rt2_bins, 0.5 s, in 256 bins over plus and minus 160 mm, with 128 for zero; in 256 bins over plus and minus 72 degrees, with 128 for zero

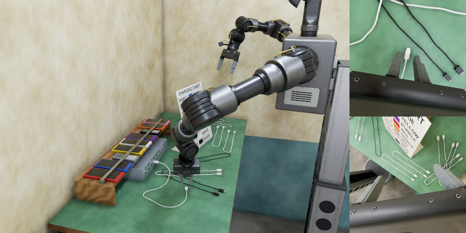R 485 -396 423, 21 31 -93, 82 -57 0, 110. L 458 290 45, 12 -29 -95, -92 -39 0, 26. Base. Camera 49 1326 732, 39 -86 -33, -91 -41 0

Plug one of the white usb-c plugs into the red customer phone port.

0 128 128 128 128 128 128 0 127 127 106 129 129 129 195 128 128 128
